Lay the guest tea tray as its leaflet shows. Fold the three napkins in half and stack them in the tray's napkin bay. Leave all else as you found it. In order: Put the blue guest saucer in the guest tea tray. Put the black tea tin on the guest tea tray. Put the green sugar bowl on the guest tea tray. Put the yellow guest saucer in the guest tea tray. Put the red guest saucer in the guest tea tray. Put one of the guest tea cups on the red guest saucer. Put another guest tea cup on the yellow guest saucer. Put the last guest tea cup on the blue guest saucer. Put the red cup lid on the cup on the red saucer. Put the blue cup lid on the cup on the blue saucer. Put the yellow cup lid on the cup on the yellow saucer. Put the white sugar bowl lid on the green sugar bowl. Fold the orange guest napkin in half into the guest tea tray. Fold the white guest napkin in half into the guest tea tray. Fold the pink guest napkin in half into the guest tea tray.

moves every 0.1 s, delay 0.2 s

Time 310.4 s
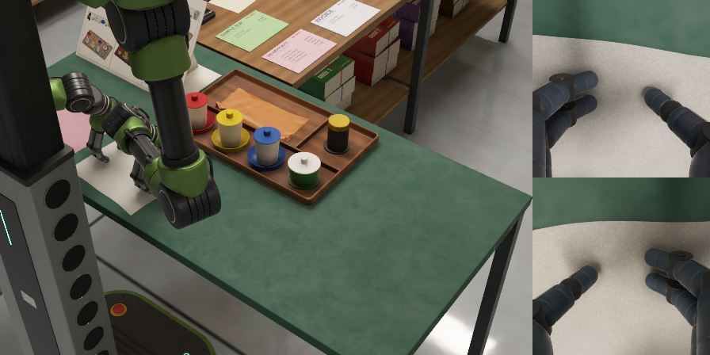C543 R429847621500600500435500424040t500471646i512528647m488528647e462780535 L398847650499600499565501576039t500529646i512472647m488472647e312767601

R500502499t500500499i500495500m500494500 Lt500499499i500505500m500505500
Ri500495500m500495500 L499502498i500505500m500505500
Ri500495500m500494500 Li500505500m500505500
Ri500495500m500494500 Li500505500m500505500
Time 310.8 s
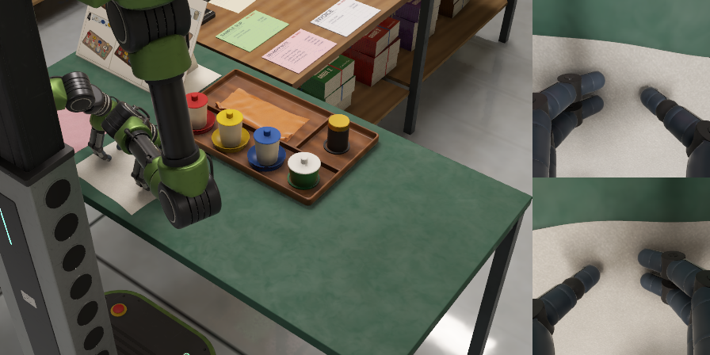C543 R429847621500600500435500424033t500473646i512522647m488524647e462780535 L398847650500600500566501576030t500525646i512479647m488478647e312767601

Rt500499501i500494500m500494500 Lt500500501i500505500m500505500
Ri500494500m500499500 Li500505500m500505500
Ri500494500 L500502500i500505500m500505500
Ri500494500m500499499 Lt500501500i500505500m500505500
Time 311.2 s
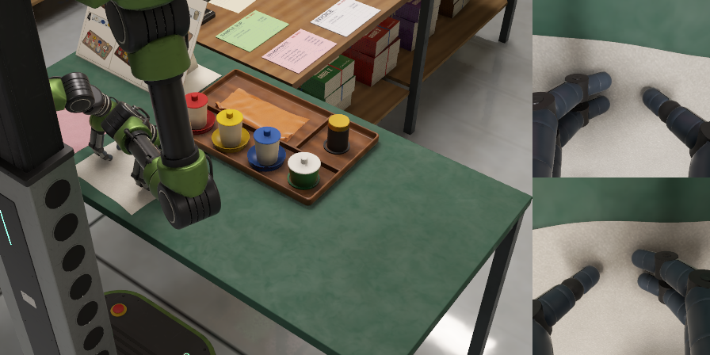C543 R429847621500600499435499424029t500472645i512517647m488521647e462780535 L398847650499600500565501576026t500527645i512484647m488484647e312767601

R501501500i500494500 Li500505500m500505500
Ri500494500 Lt500501500i500505500m500505500
R501502500t500508498i500494498m500494499 Li500505500m500505500
Rt500521493i500484493m500485495 Li500506500m500505500
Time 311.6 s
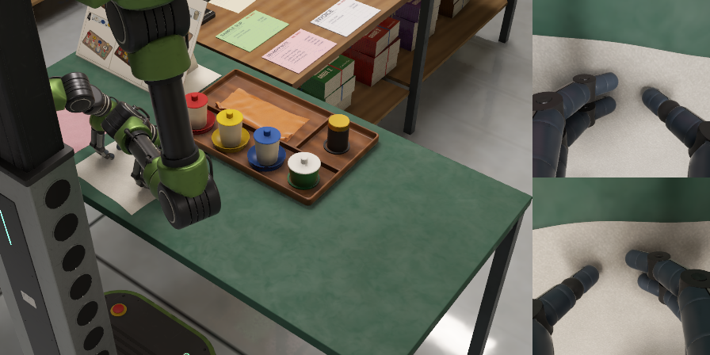C543 R429847621500600499435499424027t500472646i512512647m488521647e462780535 L398847650500600500565501576021t500527646i512489647m488489647e312767601

Rt500532486i500476487m500476490 Li500504500m500506500
Rt500530485i500477487m500476489 Li500501499m500506500
Rt500520490i500483491m500482493 Lt500499500i500503499m500501500
R500501500t500514493i500484492m500489496 L500502500t500486496i500513495m500509495
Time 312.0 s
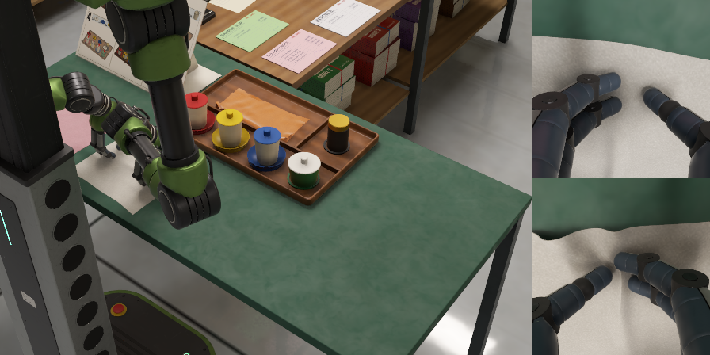C543 R429847621500600499435499424000t500489640i512499642m488509643e462780535 L398847649499600499565501576018t500528646i512491648m488495647e312767601

R500502500t500514493 Lt500474490i500521490m500517490
Rt500516492i500483491m500489495 Lt500467484i500526485m500523485
Lt500475487i500520489m500519489
Ri500482490m500489495 Lt500481491
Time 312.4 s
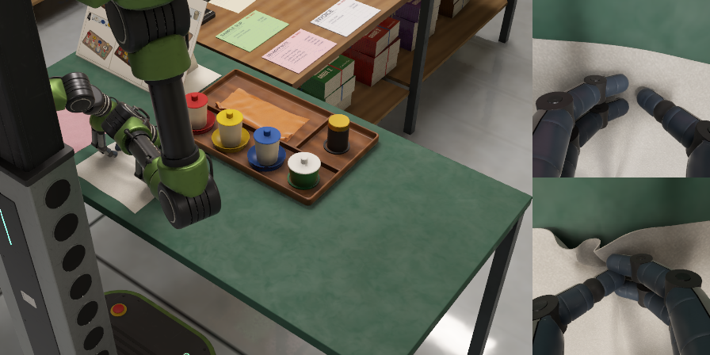C543 R429847621500600499435499424000t500494639i512497642m488500640e462780535 L398847650499600499565501576000t500517643i512501644m488503643e312767601

R500500500t500517490m500488494 Lt500507506i500493506m500493505
Rt500518490i500481490 Lt500506506i500489505m500488505
Lt500504504m500489504
Ri500481489 Lt500500502i500497502m500497502
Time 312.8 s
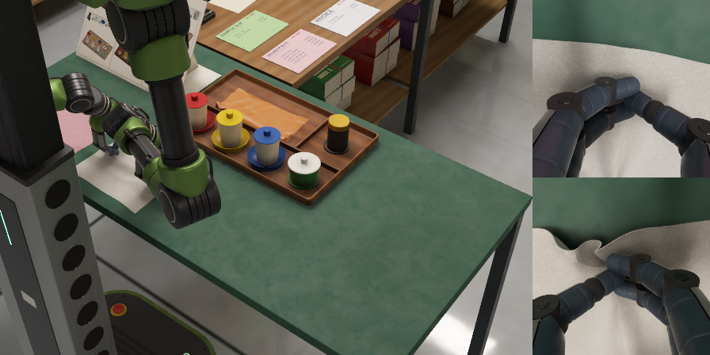C543 R429847621500600499435499424000t500494639i512496643m488499641e462780535 L398847649499600499565501576000t500512642i512505644m488505643e312767601

Rt500519489m500488493 Lt500498501m500501501
hold
Lt500496501
R501501500i500481488m500487493 L500501500t500496500
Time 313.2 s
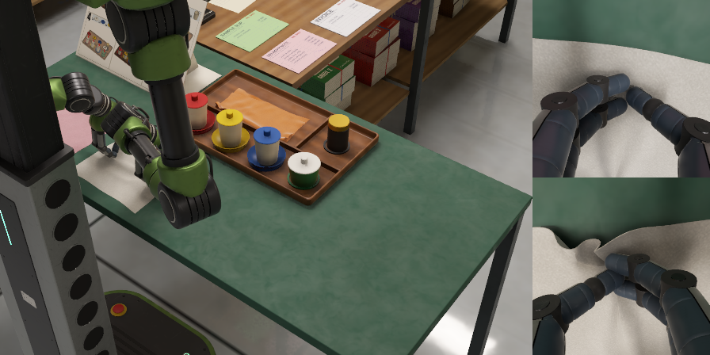C543 R429847621500600499435499424000t500494640i512496643m488499641e462780535 L398847649499600499565501576000t500513645i512499647m488499647e312767601

R501498500 L500498500t500495500
R501495500 L500495499t500500499i500490500m500490500
R500493500 L500493499t500509500i500483500m500484500
R500491500 L500492500t500501500i500493500m500493500
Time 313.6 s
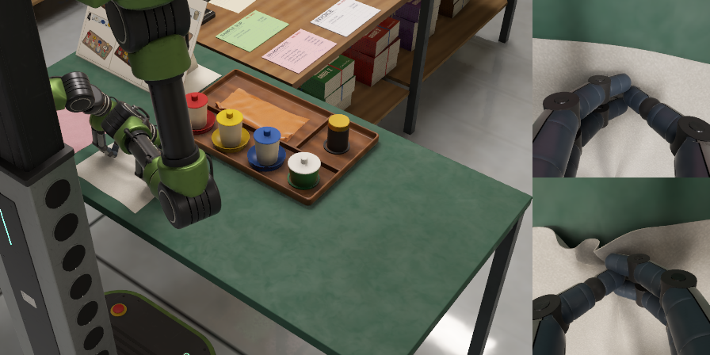C543 R429847621500600499435499424000t500494640i512495643m488499641e462780535 L398847650499600499565501576000t500510646i512499647m488499647e312767601

R500491500 L500494500t500507500i500489500m500489500
R500491500 L500496500t500512500i500486500m500486500
R500492500m500487493 Lt500517500i500482500m500482500
R500492500 Li500486500
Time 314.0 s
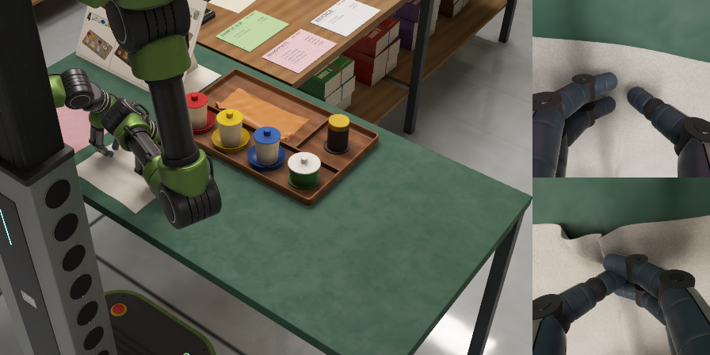C543 R429844621500600499435499424000t500495640i512494643m488499642e462780535 L398844650499600499565501576011t500515646i512487647m488487647e312766601

Rt500493506i500506504m500504505
Ri500510504m500505505
Rt500495505
Ri500512501m500509501 Lt500502500i500498500m500498500
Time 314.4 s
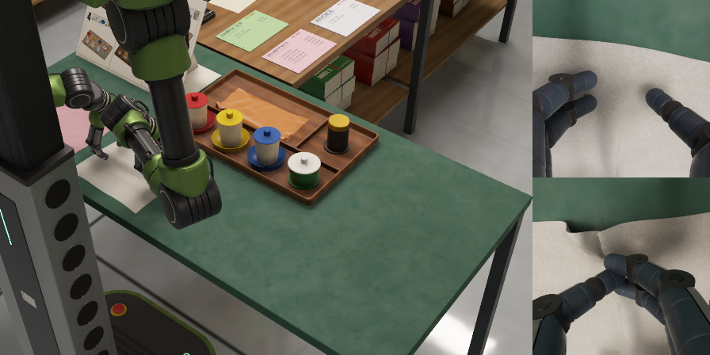C543 R429842621500600499435499424000t500493642i512496645m488500644e462780535 L398844650499600499565501576042t500530646i512471647m488471647e312766601

Rt500490501i500517500m500515500 Lt500505500i500494500m500494500
Rt500483500i500523500m500523500
Rt500481500i500522500m500522500 Li500496500
Rt500486500
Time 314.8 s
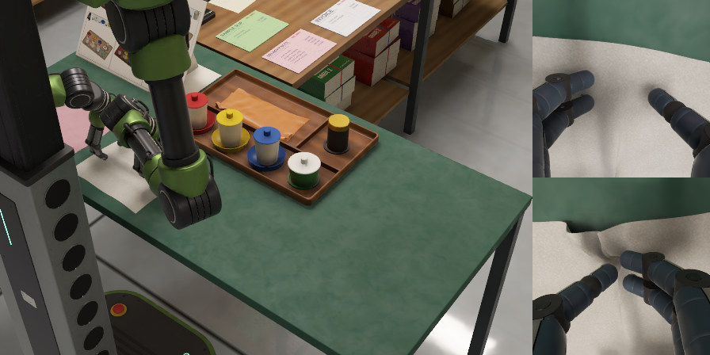C543 R429842621500600499435499424008t500486646i512511646m488511646e462780535 L398844650499600499565501576048t500533646i512468647m488468647e312766601

Rm500508500
hold
hold
Ri500501500
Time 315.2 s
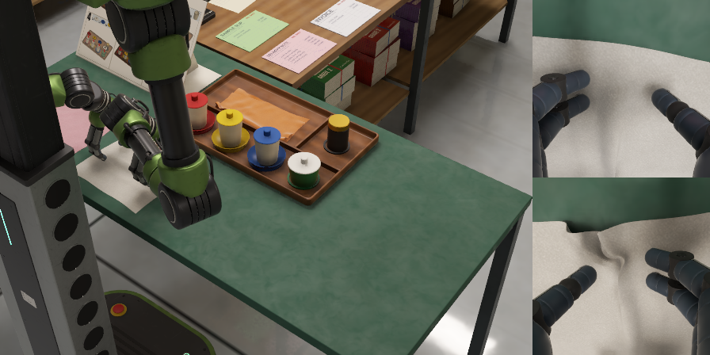C543 R429842621500600499435499424043t500469646i512529646m488529646e462780535 L398844650499600499565501576053t500535646i512465647m488465647e312766601

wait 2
R500501500
R501502501 L500501500
R501505502 L500502500
R501506503 L500504500
R501508502 L500504500
R501508502 L500505500
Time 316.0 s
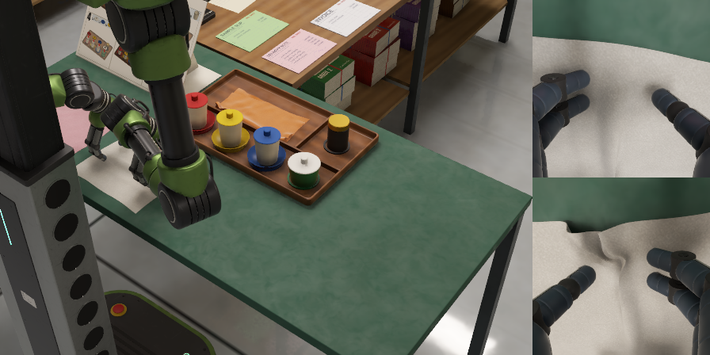C543 R429842621500600499435499424043t500469646i512530646m488530646e462780535 L398844650499600499565501576053t500535646i512465647m488465647e312766601

R501509501 L500504500
R500508500 L500504500
R500506500
R500504500 L500502501
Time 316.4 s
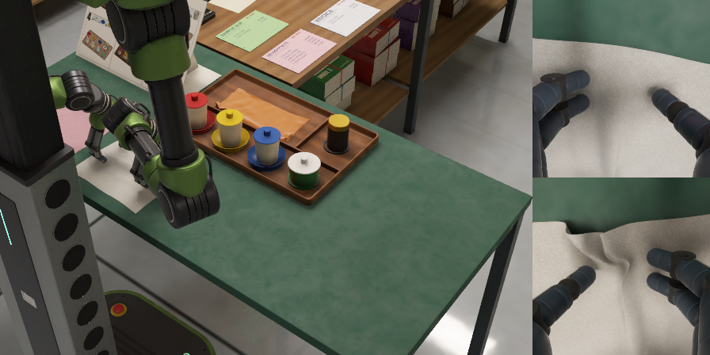C543 R430845622500600499435499424043t500469646i512530646m488530646e462780535 L398846650499600499565501576053t500535646i512465647m488465647e312767601

hold
hold
hold
R500500499 L500500499
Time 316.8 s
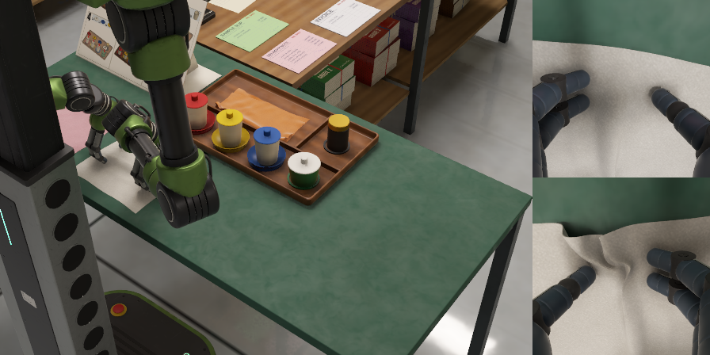C543 R430847622500600499435499424043t500469646i512530646m488530646e461780536 L398847650499600499565501576053t500535646i512465647m488465647e312767600

R500501499 L500501499
R500502499 L500502499
R500503500 L500503500t500501500
R500503500 L500503500
R500504500 L500503500500500500500
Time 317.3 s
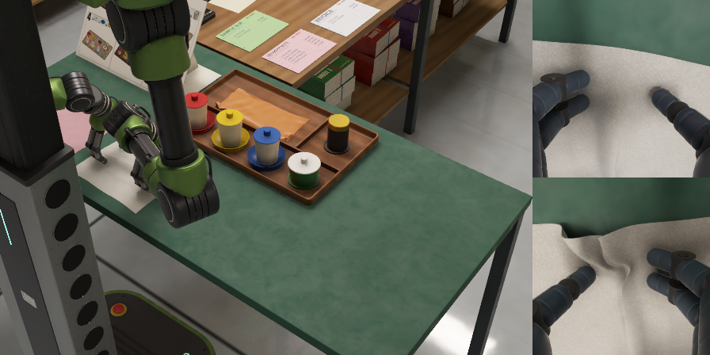C543 R430847622500600499435500424043t500469645i512530646m488530646e461780536 L398847650499600499565501576053t500535646i512465647m488465647e312767600

hold
R500503500 Lt500502500
hold
L500504500
R500502500i500500501 L500503500i500499500
Rm500501501 Lt500502500
Rt500502501i500498501m500498501 Lt500499500i500502500m500503500
R500503500t500509498i500493499m500493499 Lt500491499i500507499m500507499
Rt500519494i500486496m500486496 Lt500482496i500514498m500514498
Rt500523492i500482495m500482495 Lt500474492i500520495m500520495
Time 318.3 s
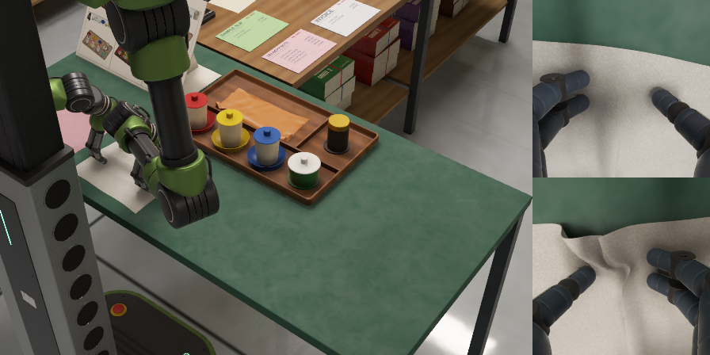C543 R430847622500600499435500424043t500469645i512530647m488529647e461780536 L398847650499600499565501576053t500535645i512465646m488465647e312767600

R501502501t500516494 Lt500474491i500521495m500524495
Rt500506499i500491499m500493499 Lt500485495
R501501500t500498503i500498501m500499501 L500501500t500497501i500506500m500507500
R500502499t500495504i500502502m500502502 Lt500504505i500500502m500501502
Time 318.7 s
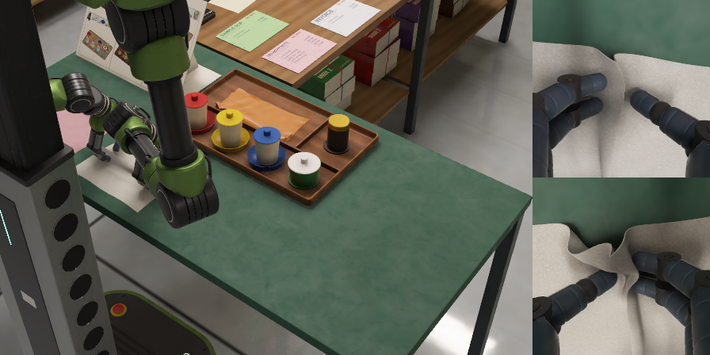C543 R429848622500600499435499424007t500490639i512515643m488514643e461780536 L398848650499600499566501576013t500512639i512483643m488481643e313767600

R500503499t500495504m500503503 L499503499t500506505i500497503m500498502
R500504499t500496503i500503503 Lt500505504i500496503m500497502
Rt500495503i500504503m500504503 L500503500t500518504i500482504m500483504
R500500500 L500500500t500523504i500476504m500478504
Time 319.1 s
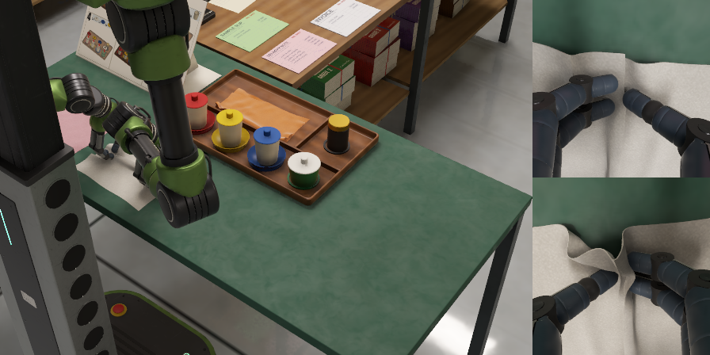C543 R430848622500600499435499424006t500489642i512512643m488512643e461780536 L398848650499600499566501576005t500511641i512489643m488488643e313767601

Rt500496502i500503502m500503502 Lt500526504i500474504m500476504
Lt500523502i500478502m500479502
Rt500498501i500502501 Lt500516501i500484501m500484501
hold
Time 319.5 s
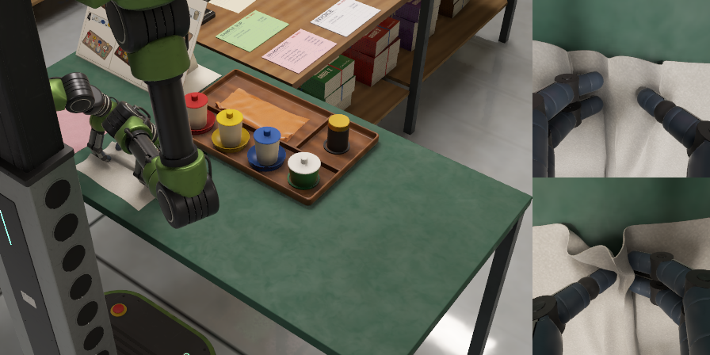C543 R430847622500600500435500424008t500487643i512513645m488513645e461780536 L398847650500600500566501576036t500527645i512473646m488474646e312767601

Li500493501
Rt500498501 Li500497501m500496501
Rt500497501i500502501 Lt500509501i500495500m500493500
Rt500505498i500496499m500496499 Lt500512501i500493500m500492500
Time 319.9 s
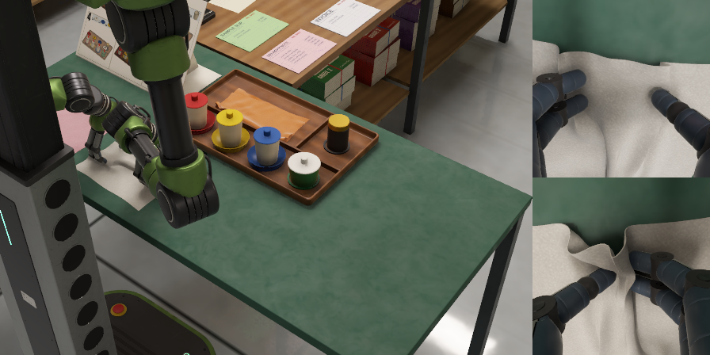C543 R430847622500600500435500424009t500487643i512513645m488513645e461780536 L398847650500600499566501575056t500536645i512462647m488463647e312767601

R500503500t500516492i500488495m500488495
Rt500526485i500479490m500480490 L500503500t500505501i500498500m500497500
Rt500523487i500480491m500481491 Lt500493499i500508499m500506499
Rm500483492 Lt500483496i500515498m500514498
R501502500 Lt500474493i500521496m500520496
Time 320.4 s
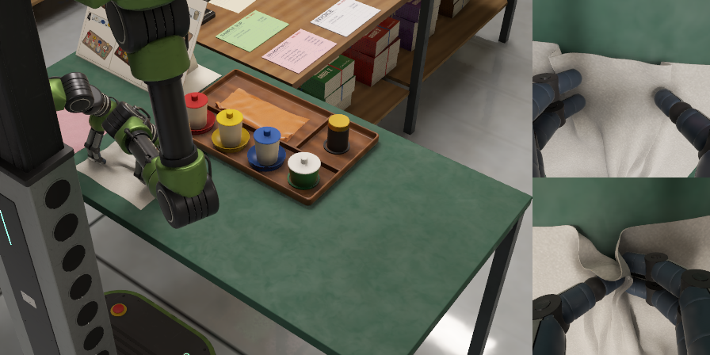C543 R429848622500600499435499424000t500495640i512507643m488508643e461780536 L398847650500600500566500576060t500538645i512459647m488462647e312767601

Rm500482492 L499502500t500480495i500516498m500515498
R501503500i500484492 Lt500491499
L500501501t500517505i500492503m500490503
Rt500519489 L501502500t500522505i500484503m500485503
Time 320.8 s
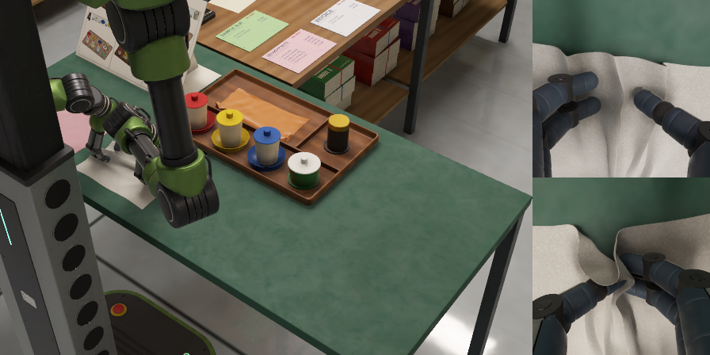C543 R429848622500600499435499424000t500496640i512506643m488508643e461780536 L398848650499600499565501576022t500516640i512476644m488478644e312767601

Li500481503
Lt500513502i500482502m500487502
Lt500510501i500483501m500488501
Lt500511501i500484501m500489501
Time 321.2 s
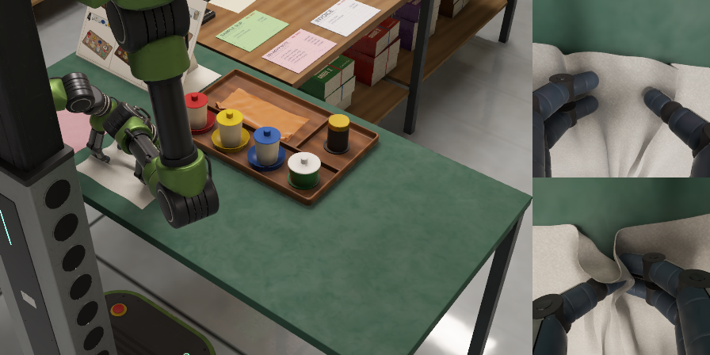C543 R429848622500600500435499424000t500496640i512506643m488508643e461780536 L398847650500600499566501576041t500530644i512471646m488472646e313767601

Lt500512501i500487501m500489501
Lt500510501
L498503500
R501502500 Lt500506501i500491501m500494501
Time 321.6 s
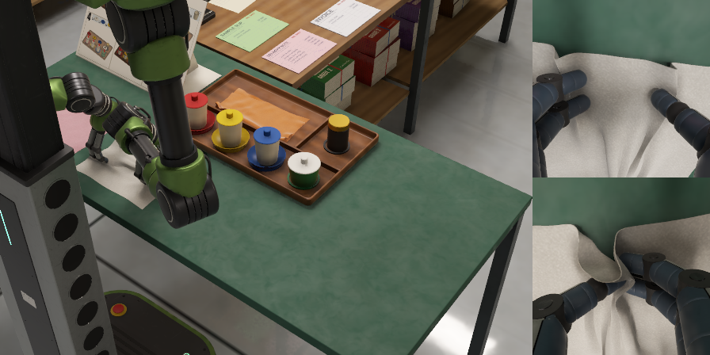C543 R429848622500600500435499424000t500496640i512506643m488508643e461780536 L398847650500600500566501575054t500535645i512463646m488466646e313767601

Lt500497501i500502501m500503501
R501503500 Li500504500
Lt500495500i500505500m500505500
Ri500483492 Lt500495500i500505500m500505500
L499503500t500495500i500505500m500506500
L499503500t500495500i500505500
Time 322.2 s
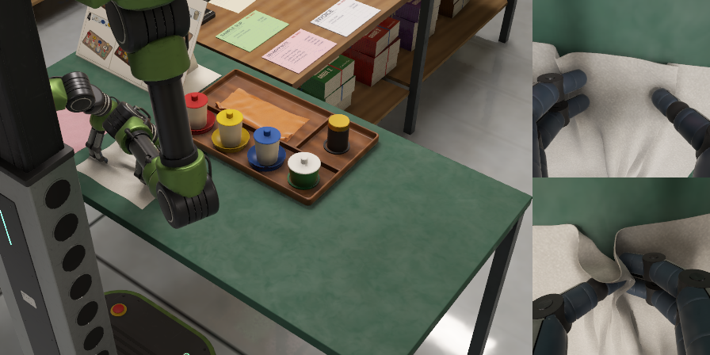C543 R429848622500600500435499424000t500496640i512506643m488508643e461780536 L398847650500600499565501576053t500535646i512464647m488465647e313767600

Lt500495500i500505500
Lt500494500i500505500m500506500
Rt500519488 Li500505500
Rm500481491 Lt500494500i500505500
R501502500 L499503500t500494499i500506499m500501499
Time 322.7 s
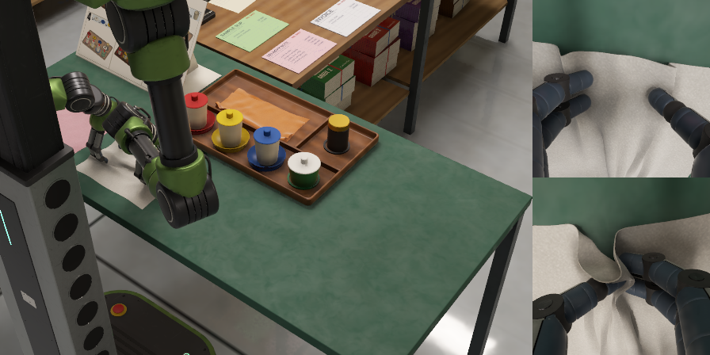C543 R429848622500600500435499424000t500496640i512506643m488508643e461780536 L398847650500600499565501576047t500532646i512469647m488466647e313767600

R501503500 Lt500494499i500506499
Lt500494499i500505500
Li500504500
Lt500495500i500504500
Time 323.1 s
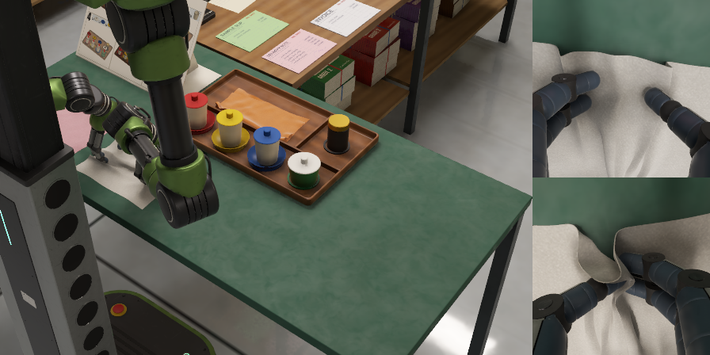C543 R429848622500600499435499424000t500496640i512506643m488508643e461780536 L398847650500600499565501576041t500529646i512475646m488467647e312767600

L499503499t500495500i500505500
Lt500495500
L499504499t500495500i500504500
Lt500494500i500505500
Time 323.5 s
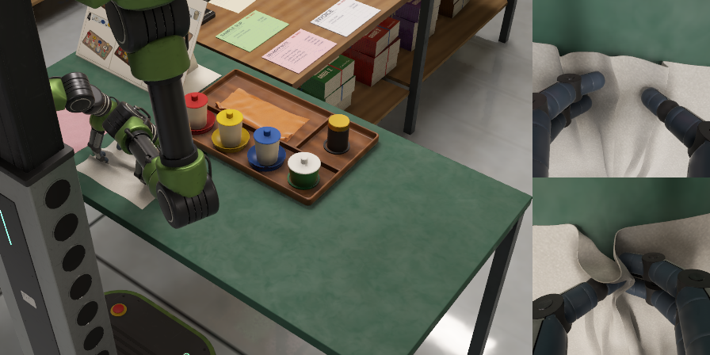C543 R429848622500600500435499424000t500496640i512506643m488508643e461780536 L398847650500600500566500576036t500526646i512479646m488467646e312767600

R501502500
Lt500493499i500505500
R501503500 L498504499t500493499i500505500
Lt500493499i500505500
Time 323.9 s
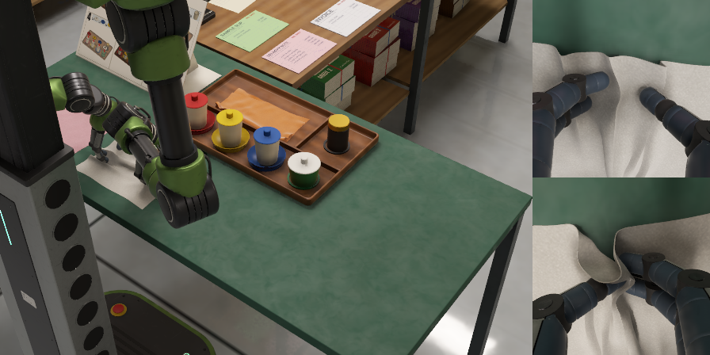C543 R429848622500600499435499424000t500496640i512506643m488508643e461780536 L398847650500600500566500576033t500525646i512482647m488467646e312767601

L498503498i500506500
Lt500494500
Lt500494500i500506500
Lt500494500i500501500
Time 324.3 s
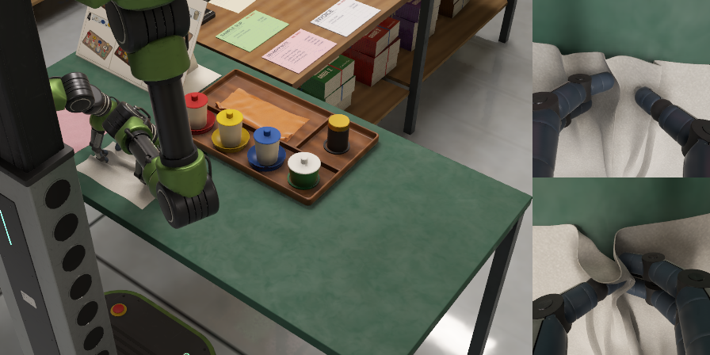C543 R429848622500600500435499424000t500496640i512506643m488508643e461780536 L398847650500600500565500576026t500520646i512486647m488467646e312767600

L500504500t500493499i500500499
Lt500493499
L499503500
Lt500494500
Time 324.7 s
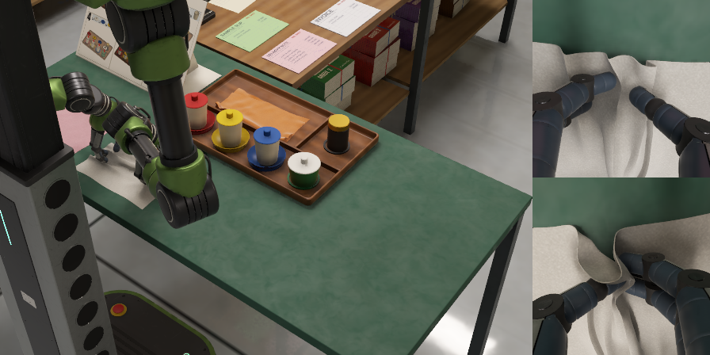C543 R429848622500600500435499424000t500496640i512506643m488508643e461780536 L398847650499600500565501576021t500515646i512487647m488467646e312767601

hold
Lt500494499
L498504498t500493499
R501502500 Lt500492499
hold
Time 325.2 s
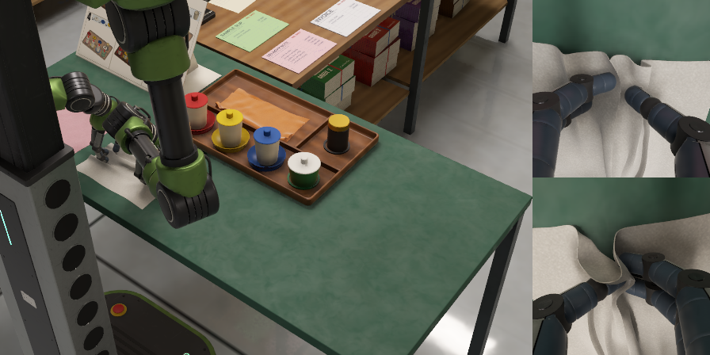C543 R429848622499600499435499424000t500496640i512506643m488508643e461780536 L398847650500600500566500576017t500511647i512487646m488467646e312767600

R501503500 Lt500493499
Lt500491496i500504499m500505500
L498504498t500480488i500514494m500516497
Lt500471480i500523489m500525493
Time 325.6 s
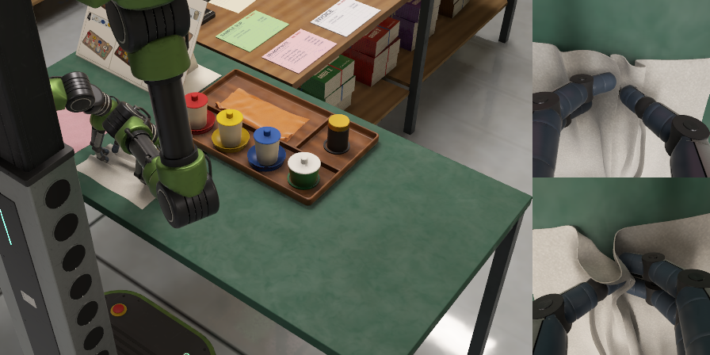C543 R429848622499600499435499424000t500496640i512506643m488508643e461780536 L398847650500600500566500576012t500507647i512487646m488467646e312767601

Lt500474480i500524488m500525492
Lt500479485m500517494
Li500525488
L500503500
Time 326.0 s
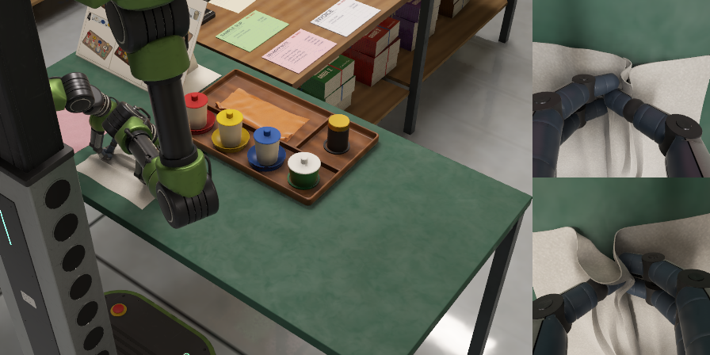C543 R429848622500600499435499424000t500496640i512506643m488508643e461780536 L398847650499600499565501576000t500495640i512489645m488483643e312767601

Lt500480486
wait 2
R501500500 L500501500
R501498500 L500498500
R501494500 L500495500
R501490500 L500491500
R501487500 L500488500m500513495
R501486500 L499486500
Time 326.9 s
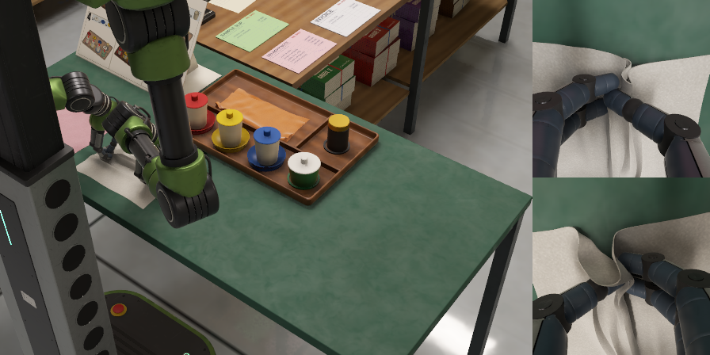C543 R429847622500600499435499424000t500496640i512506643m488508644e461780536 L398847650499600499565501576000t500494640i512490646m488483643e312767600

R501486500 L499486500i500525487
R502486500 L499486500t500480485
R502486500 L500486500
R501485500 L500486500
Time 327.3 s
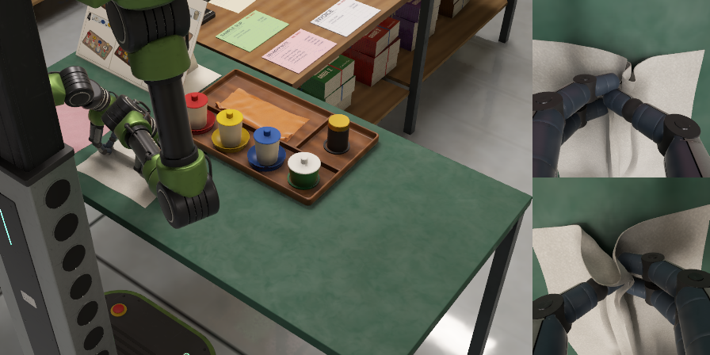C543 R430843623500600499435499424000t500496640i512506643m488508644e461780535 L398842650499600499565501576000t500494640i512490646m488484643e312766600

R501487499 L500487500
R501488499 L499489500
R501491499 L499492500
R501494500 L499494500
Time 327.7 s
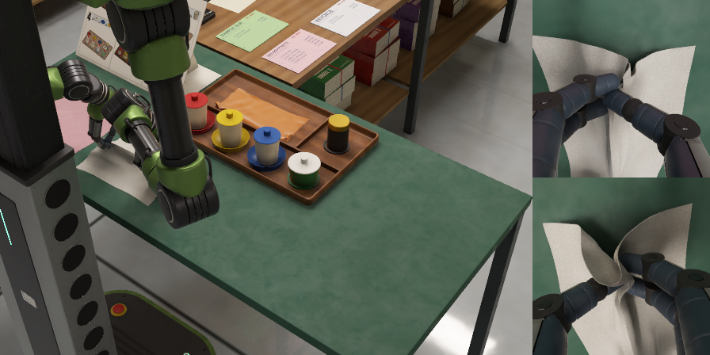C543 R430838623500600499435499424000t500496640i512506643m488508644e461780535 L398838650500600499565501576000t500494640i512490646m488484643e311766599

hold
R501499500
hold
hold
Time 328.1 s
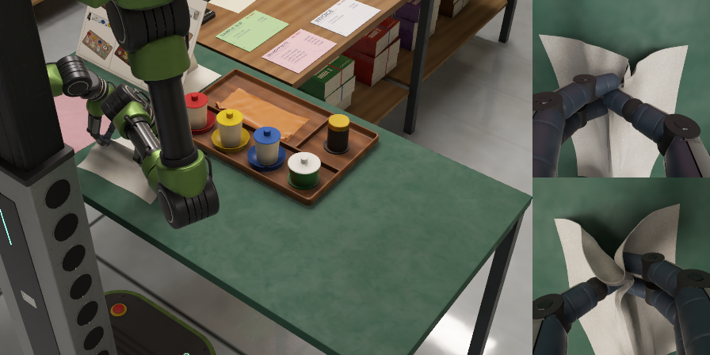C543 R430836623500600499435499424000t500496640i512505643m488508644e461780535 L398835650500600499565501576000t500494640i512490646m488484643e310765599

R500500499
R501497499 L500498500
R502493499 L502493500
R503486500 L503486500500499500500
R504479500500499500500 L505479500
R506473501 L507473501500498500500
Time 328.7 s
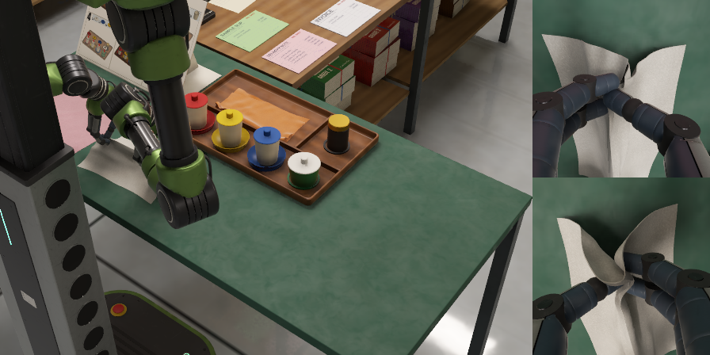C543 R430835623500600499435499424000t500496640i512505643m488508644e461780535 L398835650499600499565501576000t500494640i512490646m488484643e310765599

R507469501500498500500 L509470501500498500500
R509468502 L511468502501498500500
R512468503500498500500 L513468503
R515469504 L516469504500499500500
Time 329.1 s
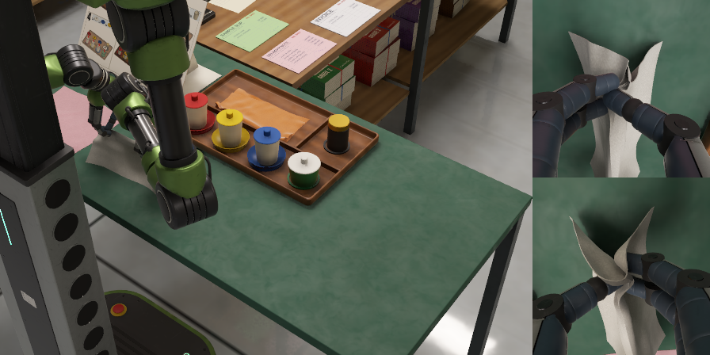C543 R432827623500600499436499423000t500496640i512505643m488508644e461780534 L400827650500600499564501577000t500494640i512490646m488484643e311766601

R519471505 L519472505
R521473506 L521474505
R523475507 L523475506
R524475507 L524475507
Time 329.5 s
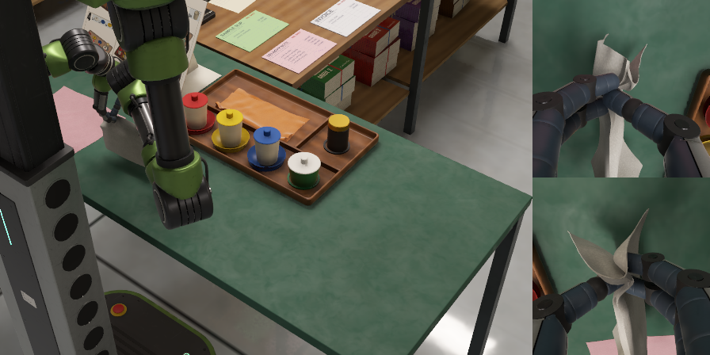C543 R435818624499600499437499422000t500496640i512505643m488507644e459780534 L404818651500600500563500578000t500494640i512490646m488484643e315769605

R524475507 L524475508
R524475507 L524475508
R524475507 L524475507
R524476507 L524475507
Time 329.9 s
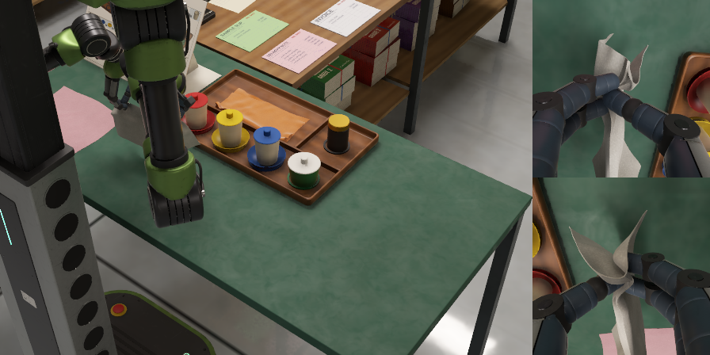C543 R444808627499600499437499422000t500496640i512505643m488507644e455781535 L412809654500600499563501578000t500494640i512490646m488484643e324775609

R524475507 L524475507
R524476507 L524475507
R524475507 L524475507
R524476507 L524476507
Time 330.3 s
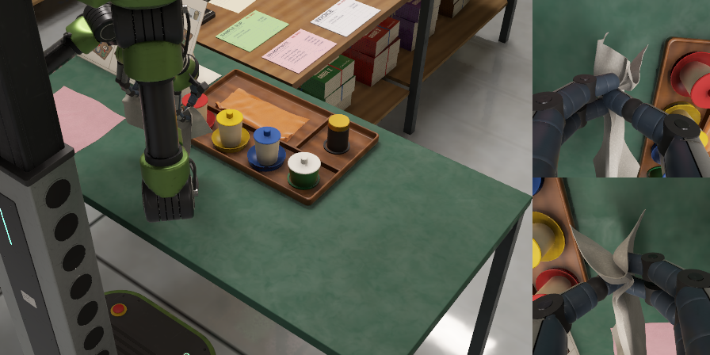C543 R452800629499600499437499422000t500496640i512505643m488507644e451782539 L420800656500600499563501578000t500494640i512490646m488484643e336780614

R524476508 L524476508
R525479509 L524479510
R526482512 L525482513
R527487516 L526487516
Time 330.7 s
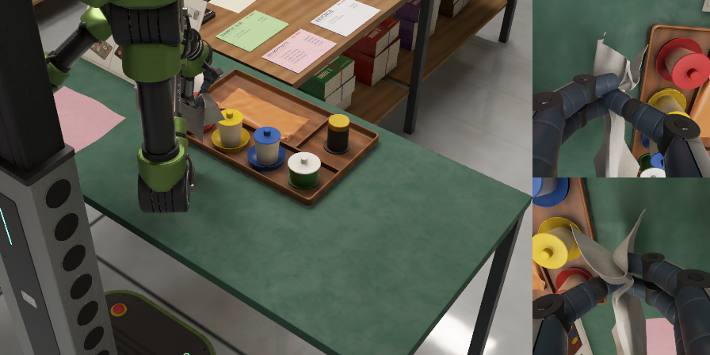C543 R460792632499600499437499422000t500496640i512505643m488507644e448783546 L428793659500600499563501578000t500494640i512490646m488484643e349783620

R526491519 L526491519
R522495517 L521495517
L513497511
hold
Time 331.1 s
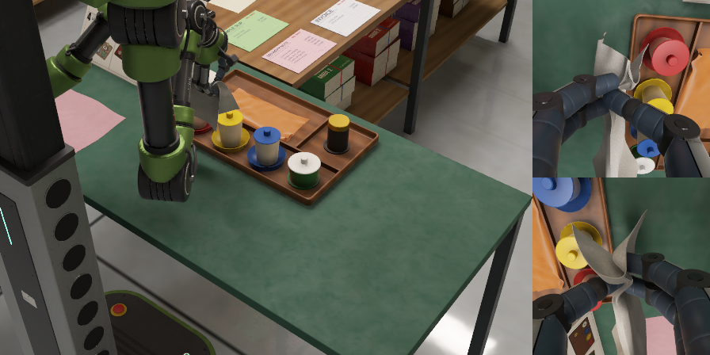C543 R468788637499600499437499422000t500496640i512505643m488507644e448783556 L437788664500600499563501578000t500494640i512490646m488484643e362783625

hold
R499499499
L499500499
hold
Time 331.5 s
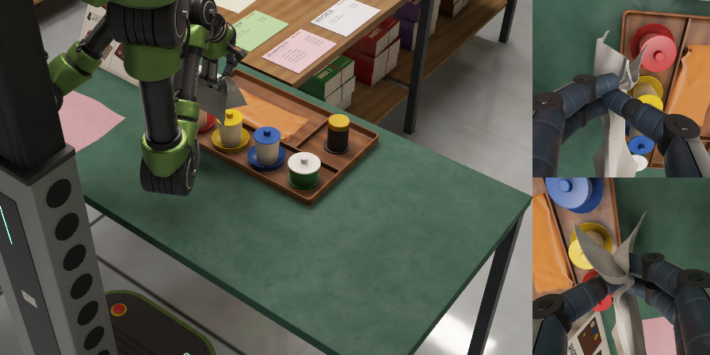C543 R472787640499600499437499422000t500496640i512505643m488507644e449783559 L440787667500600499563501578000t500494640i512490646m488484643e366783627

hold
hold
L499500499
hold
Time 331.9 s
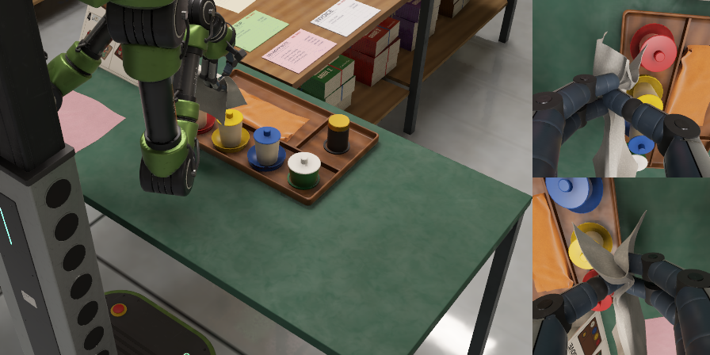C543 R472787640500600499437499422000t500496640i512505643m488507644e449783559 L440787667500600499563501578000t500494640i512490646m488484643e366783627

hold
hold
hold
hold
